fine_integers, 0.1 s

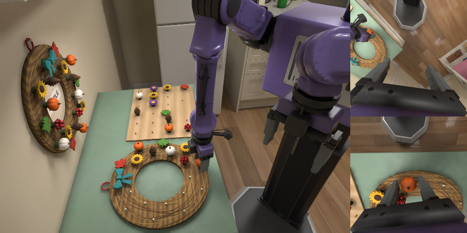R 351 -220 52, -1 -1 -100, 45 89 -1, 52. L 383 55 362, 0 0 -100, 0 100 0, 94. Base. Camera 769 146 738, -49 -59 -64, -74 67 -5
35055,-21978,5241,-7261,-30487,120,5166,38289,5455,36157,-28,31413,-6,9400,0,0,0

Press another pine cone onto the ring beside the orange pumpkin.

35023,-21976,5232,-7249,-30461,93,5166,38274,5462,36154,-27,31411,-6,9400,-4,5,3
